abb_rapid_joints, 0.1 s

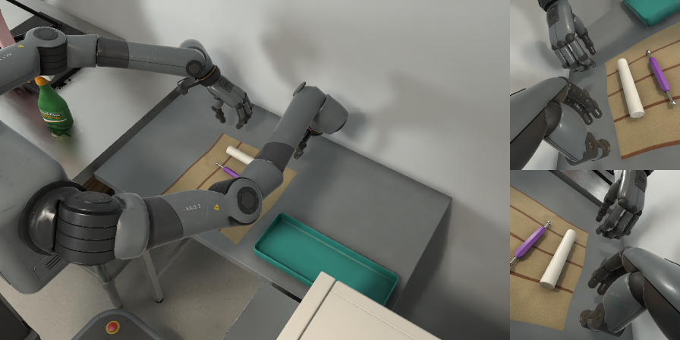R joints 53 29 -24 48 77 -80 -70, 684 -213 66, 0 -1 -100, 19 98 -1, 34, tips 17 22 123, 26 72 125, 6 72 125, -15 72 121. L joints 73 28 -78 62 103 -43 -33, 669 -20 69, 0 -1 -100, -33 94 -1, 33, tips 17 -22 124, 26 -72 125, 6 -72 125, -15 -72 121. Torso joints 740. Base. Camera -105 -698 1131, 50 38 -78, 60 -80 0
T_ROB_R: MoveAbsJ [52.7,28.9,-24.5,48.0,77.2,-79.5,-70.4], vmax, fine, tool0;
T_ROB_R: g_MoveTo 33.7;
T_ROB_R: Set_thumb [16.9,21.6,123.2];
T_ROB_R: Set_index [25.8,71.6,124.5];
T_ROB_R: Set_middle [5.6,72.0,124.8];
T_ROB_R: Set_ring [-14.8,72.2,121.0];
T_ROB_L: MoveAbsJ [72.6,28.1,-78.2,61.9,102.9,-42.9,-33.5], vmax, fine, tool0;
T_ROB_L: g_MoveTo 33.4;
T_ROB_L: Set_thumb [17.1,-22.0,123.7];
T_ROB_L: Set_index [25.8,-71.7,124.8];
T_ROB_L: Set_middle [5.6,-72.1,124.6];
T_ROB_L: Set_ring [-14.8,-72.2,121.1];
Set_torso [740.4];
Set_base [0.0,0.0,0.0];

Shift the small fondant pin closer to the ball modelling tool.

T_ROB_R: MoveAbsJ [52.4,29.0,-24.5,48.6,77.1,-79.5,-70.0], vmax, fine, tool0;
T_ROB_R: g_MoveTo 35.1;
T_ROB_R: Set_thumb [16.9,21.4,123.2];
T_ROB_R: Set_index [25.8,72.6,124.5];
T_ROB_R: Set_middle [5.6,73.0,124.8];
T_ROB_R: Set_ring [-14.8,73.2,121.0];
T_ROB_L: MoveAbsJ [72.6,29.0,-78.4,63.2,102.7,-42.6,-32.8], vmax, fine, tool0;
T_ROB_L: g_MoveTo 33.1;
T_ROB_L: Set_thumb [17.2,-21.8,123.7];
T_ROB_L: Set_index [25.7,-71.6,124.7];
T_ROB_L: Set_middle [5.6,-72.0,124.6];
T_ROB_L: Set_ring [-15.3,-72.1,121.2];
